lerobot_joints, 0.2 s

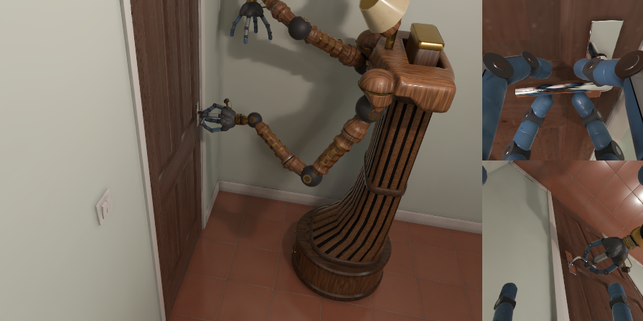R joints -31 116 80 75 68 111 46, 720 -322 1378, -6 9 -99, 9 99 9, 195, tips 0 -110 179, 109 0 179, 0 109 179, -109 0 179. L joints 16 22 -43 102 -20 -45 169, 888 35 1027, 97 -13 -19, 5 -70 71, 42, tips 0 31 179, 30 0 179, 0 -30 179, -30 0 179. Torso joints 355. Camera 372 1924 2239, 13 -78 -61, -98 -19 5
{"right_j1.pos": -30.7, "right_j2.pos": 116.4, "right_j3.pos": 80.4, "right_j4.pos": 74.6, "right_j5.pos": 67.5, "right_j6.pos": 111.2, "right_j7.pos": 46.0, "right_grip.pos": 100, "right_thumb_x.pos": 0.0, "right_thumb_y.pos": -109.6, "right_thumb_z.pos": 178.9, "right_index_x.pos": 109.4, "right_index_y.pos": 0.0, "right_index_z.pos": 179.0, "right_middle_x.pos": 0.0, "right_middle_y.pos": 109.4, "right_middle_z.pos": 179.0, "right_ring_x.pos": -109.4, "right_ring_y.pos": 0.0, "right_ring_z.pos": 179.0, "left_j1.pos": 15.8, "left_j2.pos": 22.1, "left_j3.pos": -42.7, "left_j4.pos": 101.6, "left_j5.pos": -19.6, "left_j6.pos": -45.1, "left_j7.pos": 168.5, "left_grip.pos": 21, "left_thumb_x.pos": 0.0, "left_thumb_y.pos": 31.1, "left_thumb_z.pos": 178.8, "left_index_x.pos": 30.0, "left_index_y.pos": 0.0, "left_index_z.pos": 178.6, "left_middle_x.pos": -0.1, "left_middle_y.pos": -30.2, "left_middle_z.pos": 178.6, "left_ring_x.pos": -30.1, "left_ring_y.pos": 0.0, "left_ring_z.pos": 178.6, "t1.pos": 355.3}

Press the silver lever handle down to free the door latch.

{"right_j1.pos": -30.7, "right_j2.pos": 116.4, "right_j3.pos": 80.4, "right_j4.pos": 74.6, "right_j5.pos": 67.5, "right_j6.pos": 111.2, "right_j7.pos": 46.0, "right_grip.pos": 100, "right_thumb_x.pos": 0.0, "right_thumb_y.pos": -109.6, "right_thumb_z.pos": 178.9, "right_index_x.pos": 109.4, "right_index_y.pos": 0.0, "right_index_z.pos": 179.0, "right_middle_x.pos": 0.0, "right_middle_y.pos": 109.4, "right_middle_z.pos": 179.0, "right_ring_x.pos": -109.4, "right_ring_y.pos": 0.0, "right_ring_z.pos": 179.0, "left_j1.pos": 12.7, "left_j2.pos": 22.6, "left_j3.pos": -39.0, "left_j4.pos": 99.3, "left_j5.pos": -19.4, "left_j6.pos": -43.6, "left_j7.pos": 167.8, "left_grip.pos": 12, "left_thumb_x.pos": 0.0, "left_thumb_y.pos": 19.0, "left_thumb_z.pos": 179.1, "left_index_x.pos": 18.4, "left_index_y.pos": 0.0, "left_index_z.pos": 178.9, "left_middle_x.pos": -0.1, "left_middle_y.pos": -26.1, "left_middle_z.pos": 179.0, "left_ring_x.pos": -18.5, "left_ring_y.pos": 0.0, "left_ring_z.pos": 178.9, "t1.pos": 355.7}
